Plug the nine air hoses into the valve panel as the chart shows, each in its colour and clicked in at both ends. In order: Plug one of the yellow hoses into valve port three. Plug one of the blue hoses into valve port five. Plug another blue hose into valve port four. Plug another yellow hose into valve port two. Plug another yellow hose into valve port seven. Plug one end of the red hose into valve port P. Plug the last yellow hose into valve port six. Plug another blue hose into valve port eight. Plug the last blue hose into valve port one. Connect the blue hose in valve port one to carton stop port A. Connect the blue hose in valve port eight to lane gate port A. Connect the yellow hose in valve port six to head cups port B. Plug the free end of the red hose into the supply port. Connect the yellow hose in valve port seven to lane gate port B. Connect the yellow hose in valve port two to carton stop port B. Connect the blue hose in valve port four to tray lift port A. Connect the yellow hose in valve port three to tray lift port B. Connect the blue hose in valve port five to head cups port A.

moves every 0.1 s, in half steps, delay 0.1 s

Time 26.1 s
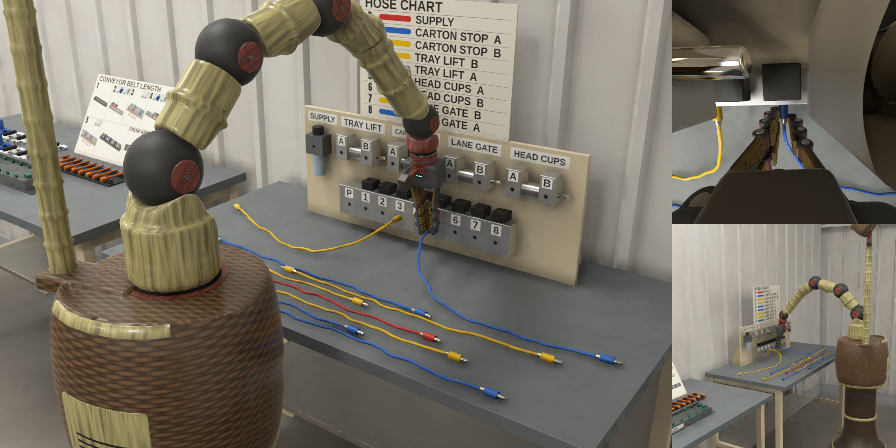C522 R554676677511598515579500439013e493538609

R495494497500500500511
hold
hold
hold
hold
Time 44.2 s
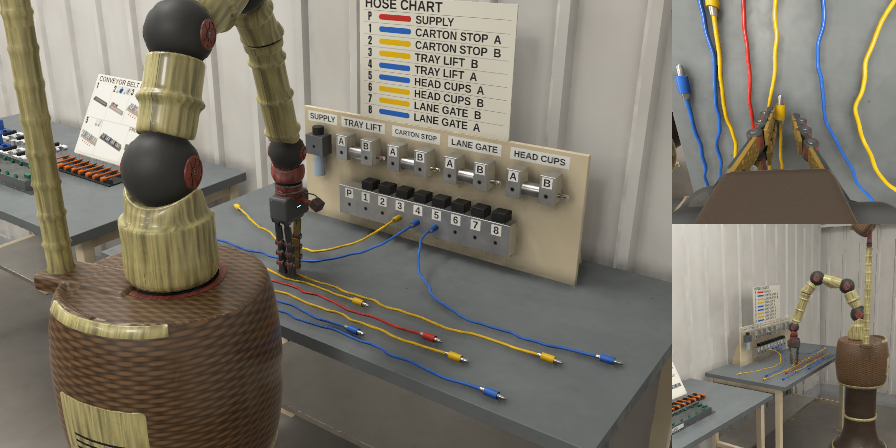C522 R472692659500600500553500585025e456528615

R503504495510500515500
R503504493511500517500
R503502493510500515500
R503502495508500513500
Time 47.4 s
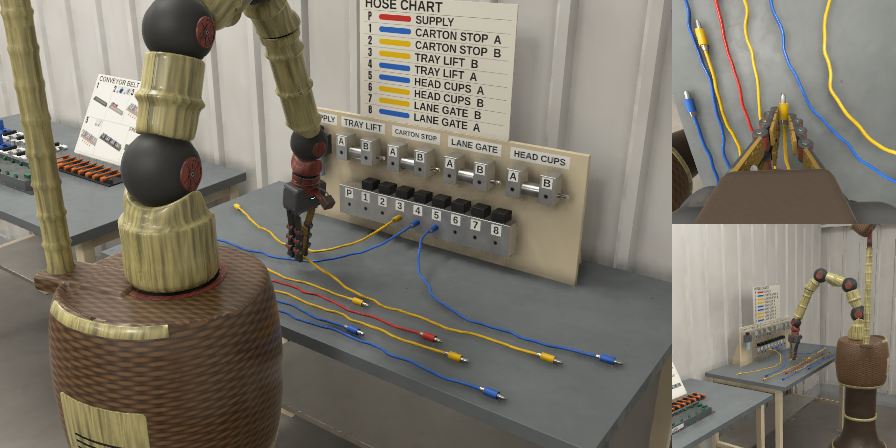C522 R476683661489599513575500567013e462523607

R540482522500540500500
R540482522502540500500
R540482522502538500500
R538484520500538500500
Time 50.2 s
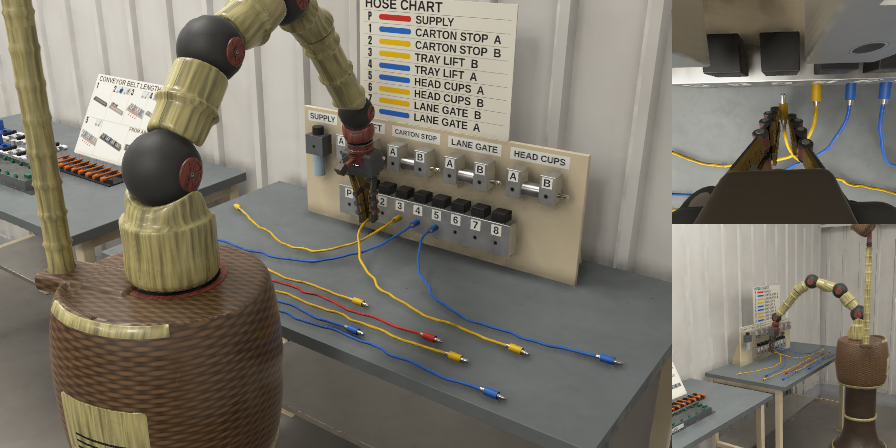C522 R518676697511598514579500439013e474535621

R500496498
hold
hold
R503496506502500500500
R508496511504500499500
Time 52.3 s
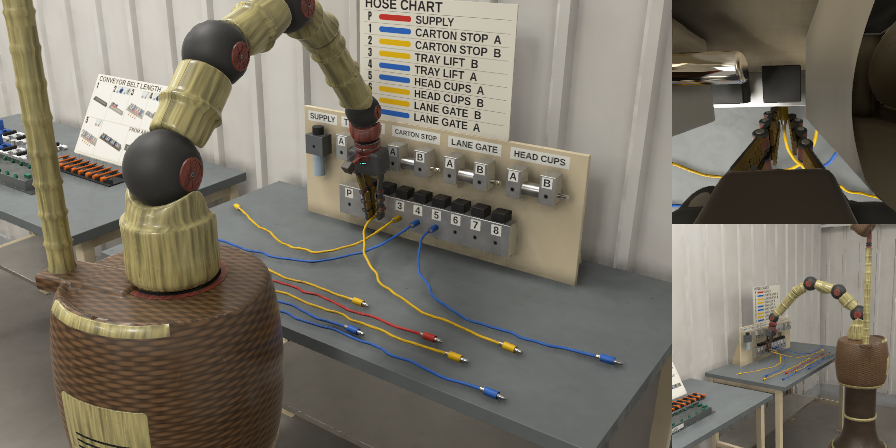C522 R523677703511598515579501439013e476539623

hold
hold
hold
hold
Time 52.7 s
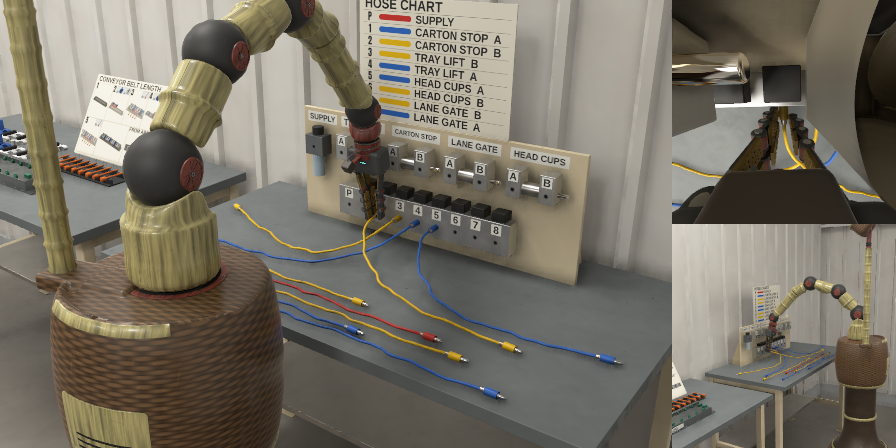C522 R522676703511598515579500439019e476538623

R499494496
R492482487
R481466473
R467460446502508500500
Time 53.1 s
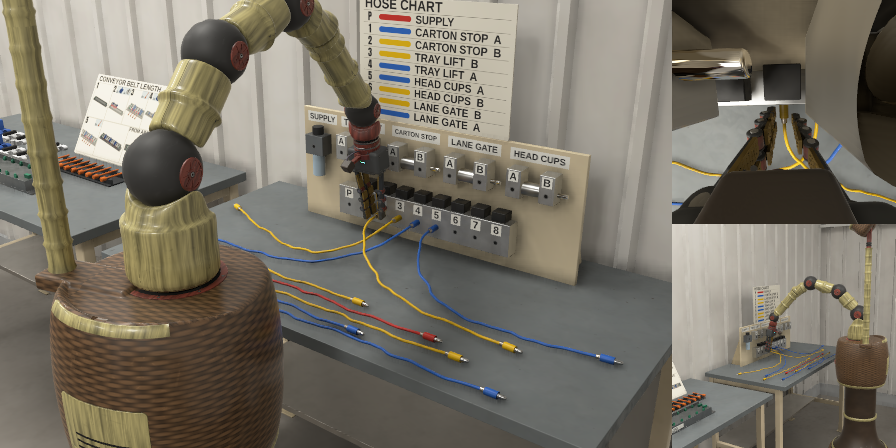C522 R522675702511598515579500439025e475537622

R460466427500516500500
R465482422500528500500
R477494433498536500500
R486504439498540502500
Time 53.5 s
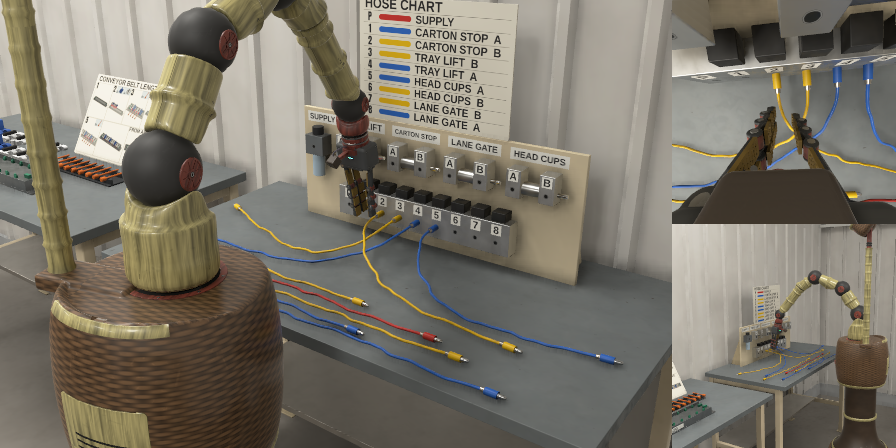C522 R515669690513598515572501431025e470526615

R491504441498540502500
R492502438498542500500
R494502436498542500500
R492504436498540500500
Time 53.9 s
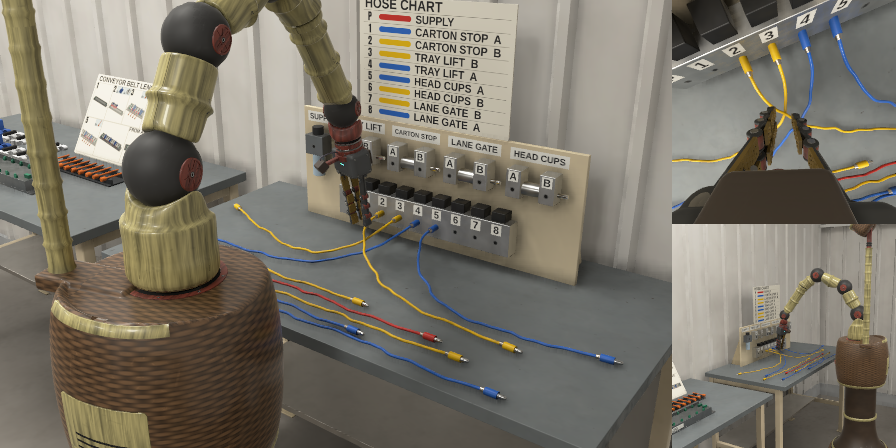C522 R513670678516598510550501414025e468522611

R494504436498540500500
R494504438500540500500
R496504438500540500500
R494504438500540500500
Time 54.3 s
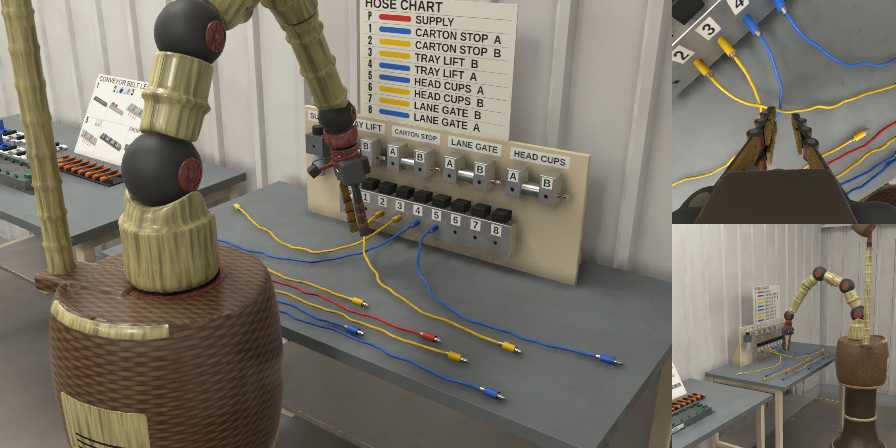C522 R512672666518598505524501403025e468520607

R494504438498542500500
R496502438498542500500
R496504438498540502500
R496504438500540502500
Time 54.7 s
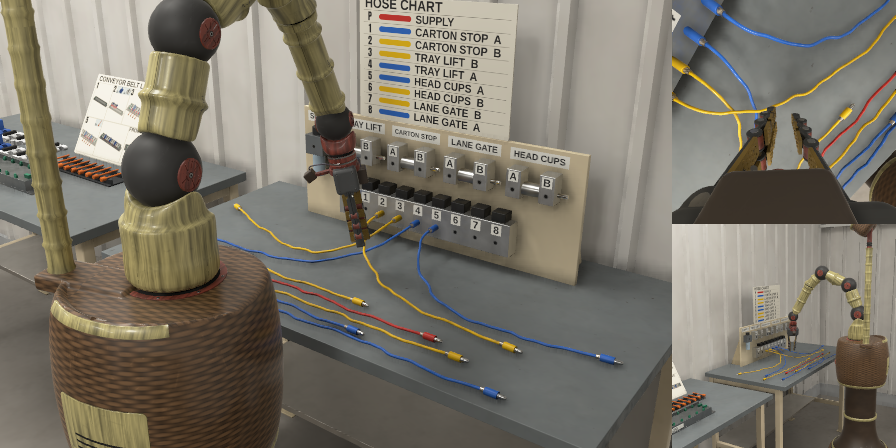C522 R511673654519598500496500400025e467519603

R494504438500540500500
R496502438500540500500
R494504436498540500500
R496504438498542500500
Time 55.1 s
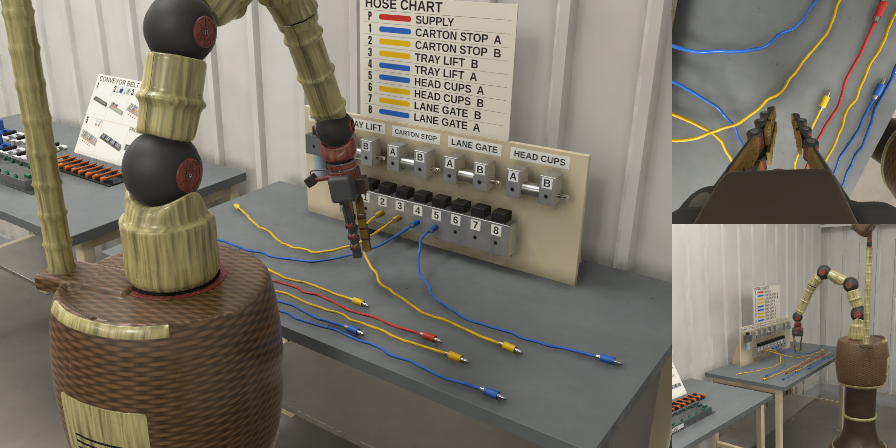C522 R510675641517598495468501405025e468517598

R494506436498540500500
R495506440500538500500
R495510442500532500500
R496514452500522500500
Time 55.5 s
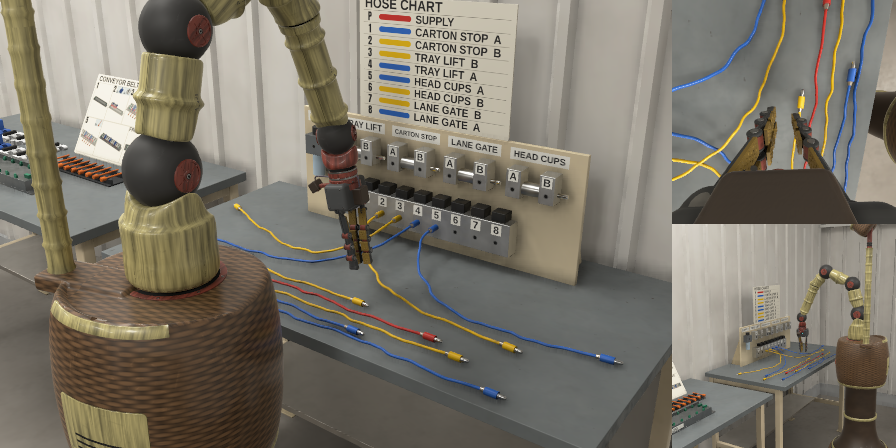C522 R509676629514598490443500418025e469517594

R496516462500512500500
R497510478
hold
hold
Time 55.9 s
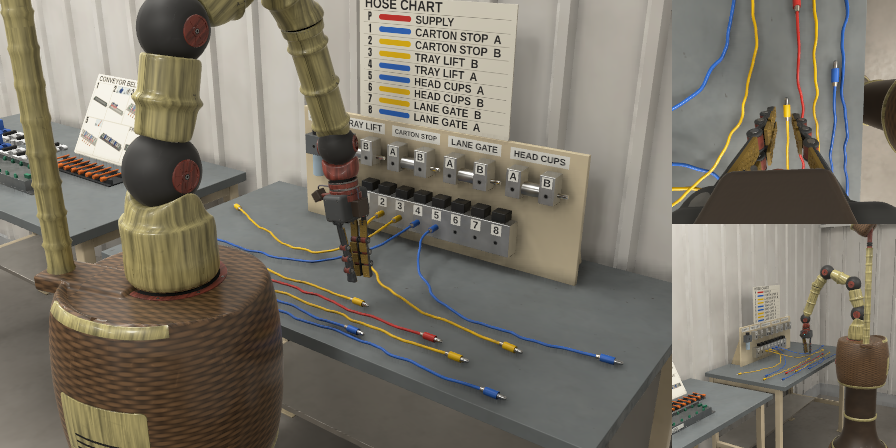C522 R509679622513599489435500424025e470518592

hold
hold
R496508499
R492520501
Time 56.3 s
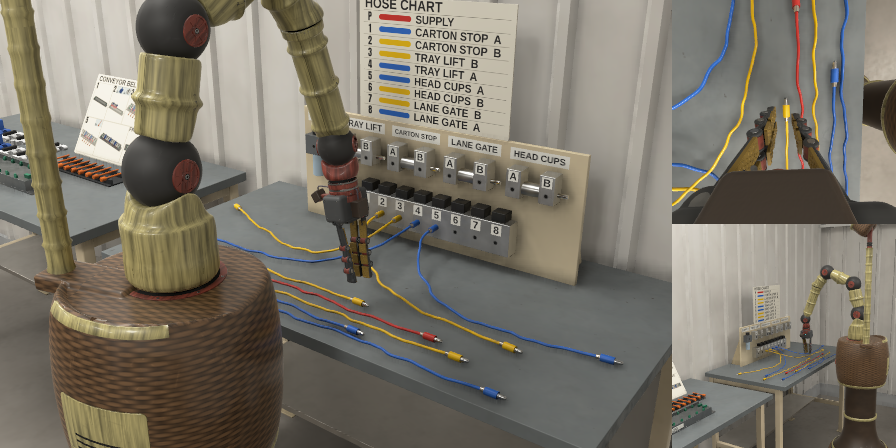C522 R509679622513598489435500424025e470518592

R488536500
R490544502
R492548499
R496542499
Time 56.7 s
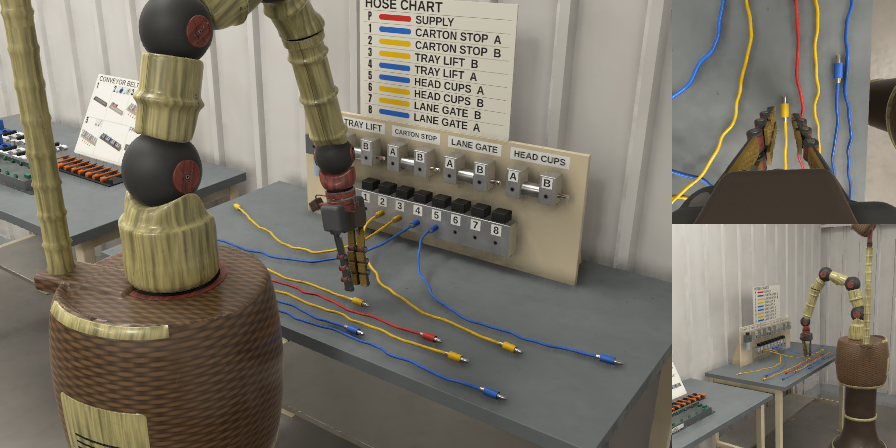C522 R507686622513598488435500424025e472523596

R497532496
R500520498
hold
hold
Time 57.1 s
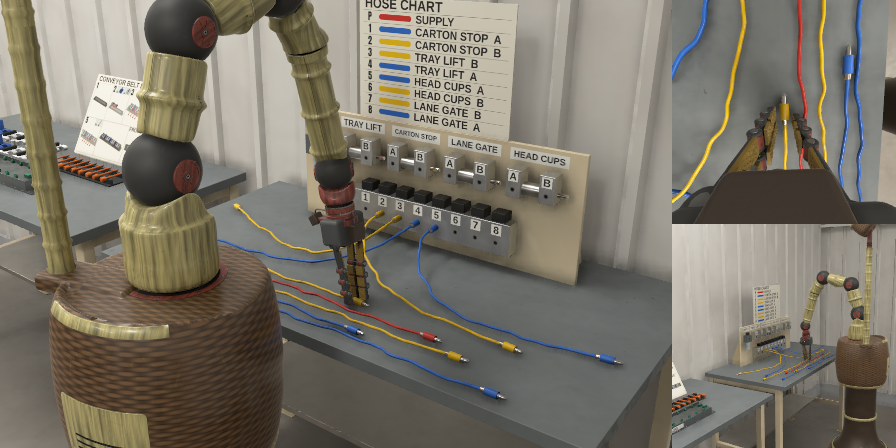C522 R507693622513598489435500424024e474528598

hold
R498502498498500500475
hold
hold
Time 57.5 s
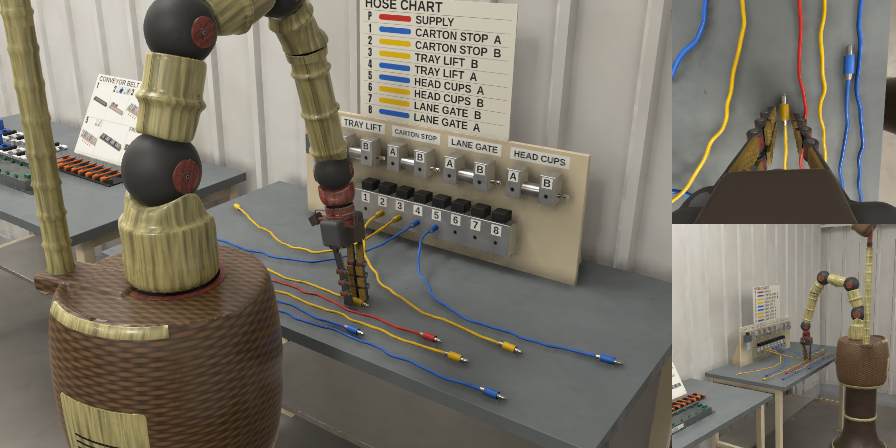C522 R507693622513598489435500424024e474528598

hold
hold
hold
hold
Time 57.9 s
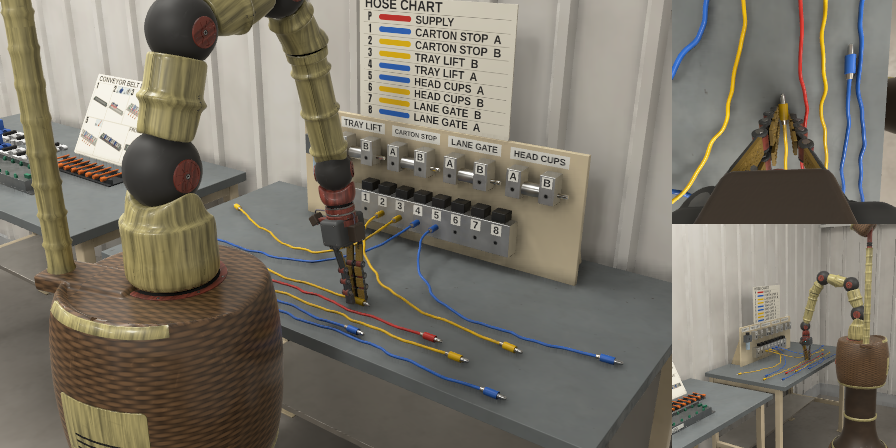C522 R507693623514598489435500424014e474528599

Re517498518
R497498494
R501480496
R508458499500496500500
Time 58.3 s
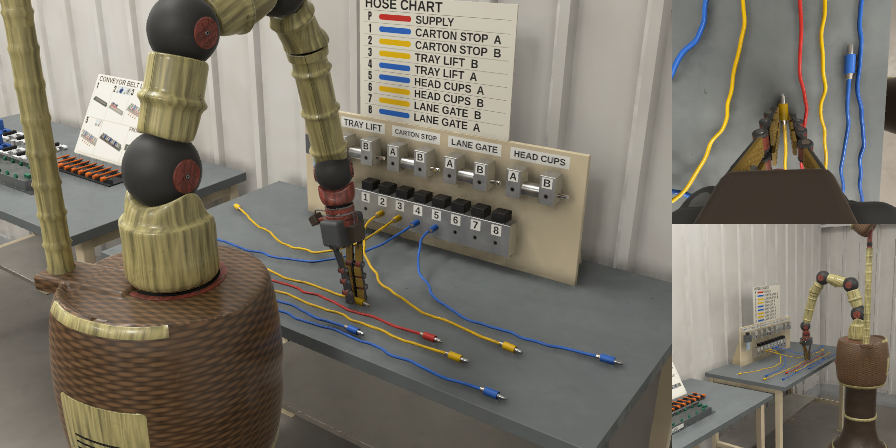C522 R507693622514598489435500424014e474528599

R525446506500484500500
R537450506500470500500
R548464509500462500500
R553476512500460500500
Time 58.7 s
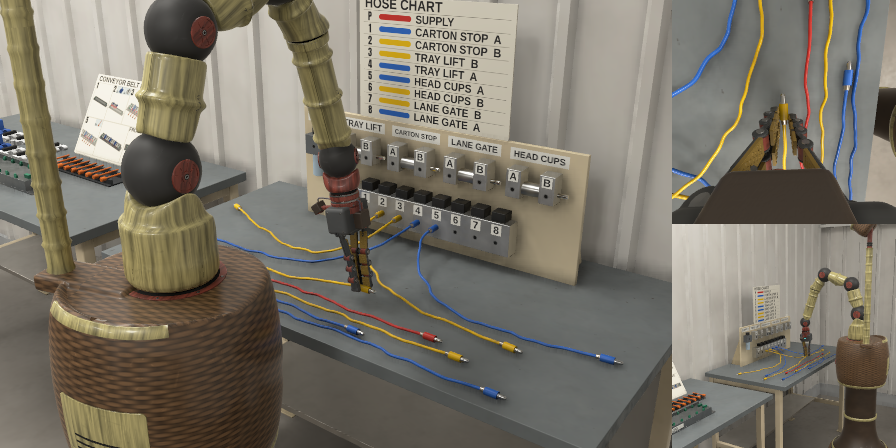C522 R511685623515598490443500418013e474522596

R554482512498460500500
R555482514500458500500
R554482512500458498500
R553482512500460498500
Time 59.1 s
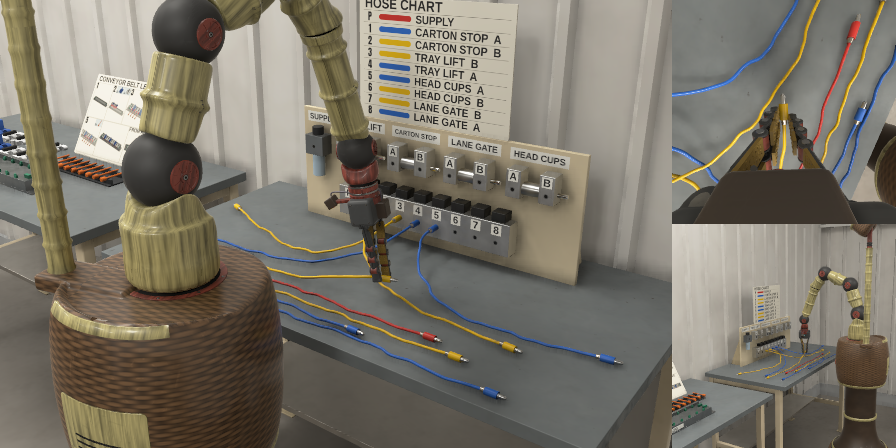C522 R521682626516599493465499406013e478520594

R552484510500460498500
R553484512500460500500
R553484514502458500500
R553482516502458498500
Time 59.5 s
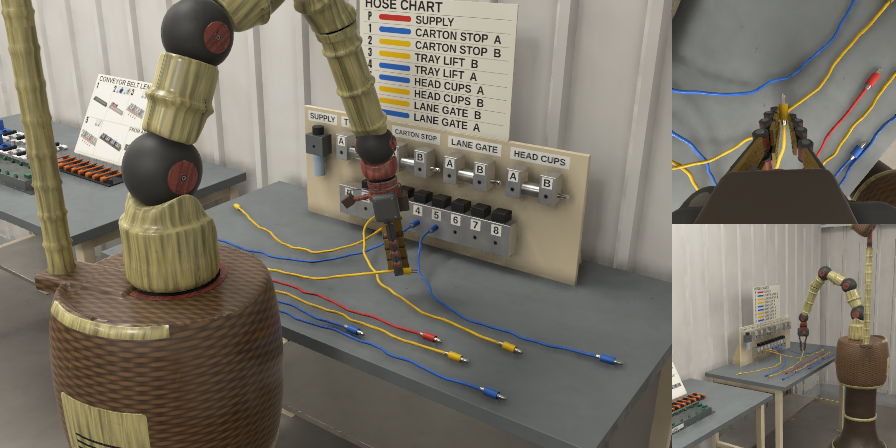C522 R533679628517598499496499400013e484520593

R553482516500460498500
R551482516500460498500
R550482518500460500500
R548484521500458500500
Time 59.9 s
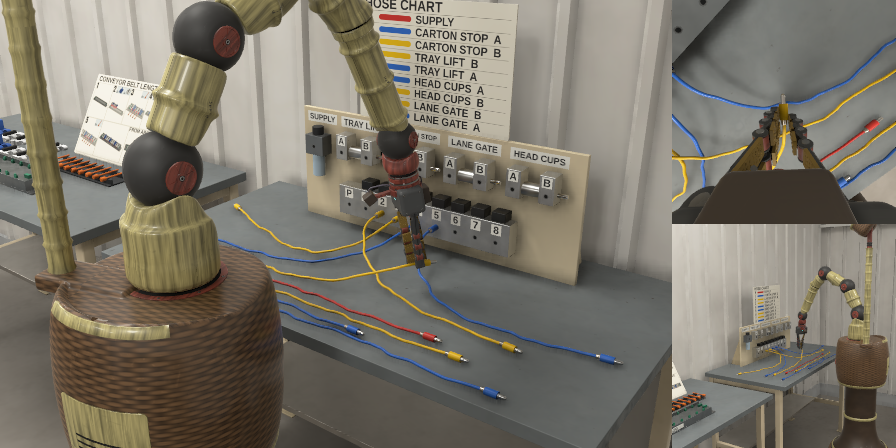C522 R544676632517598504524500403013e489520592

R548482525502458498500
R547482527502458498500
R541484530500460500500
R540486534500460500500
